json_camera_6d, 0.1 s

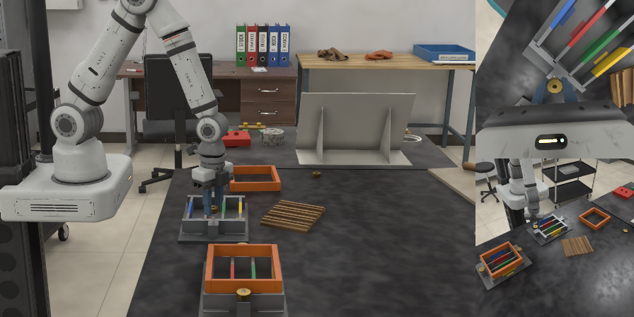R -65 134 1628, 0 95 30, 68 -22 70, 29. Base. Camera 719, 1 -95 -31
{"arm": {"position": [-0.065, 0.134, 1.628], "rotation": [-0.737, -0.208, 0.643, 0.676, -0.220, 0.703], "gripper": 0.029}, "base": [0.000, 0.000, 0.000]}

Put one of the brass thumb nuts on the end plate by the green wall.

{"arm": {"position": [-0.065, 0.136, 1.629], "rotation": [-0.737, -0.207, 0.644, 0.676, -0.221, 0.703], "gripper": 0.000}, "base": [0.000, 0.000, 0.000]}
